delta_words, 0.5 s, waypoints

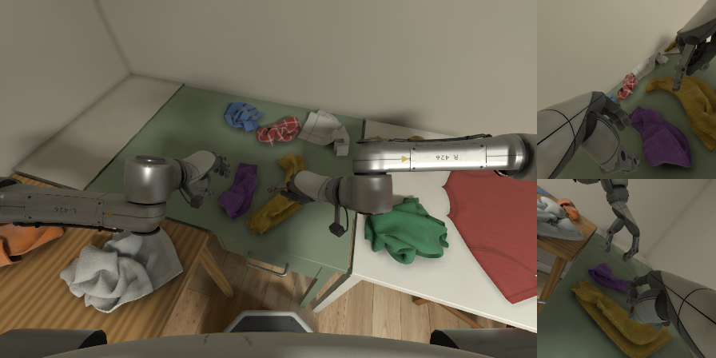R 68 552 330, -19 97 16, -76 -24 60, 0, tips 27 86 102, 31 119 131, 5 43 70, -11 41 64. L -141 521 372, 8 99 15, -43 17 -89, 50, tips 13 -18 134, 25 -84 136, 6 -84 135, -11 -84 131. Base. Head 0 53. Camera 1390, 0 80 59, 100 0 0

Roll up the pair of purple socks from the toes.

R left 9 up 5 away 5 ccw 3t500500501i500500500m500500499r500500500 L right 18 down 18 near 4 tipnear 16 ccw 2 tipleft 8 open 1t500500500i500499500m500499500 B500500500 E500500
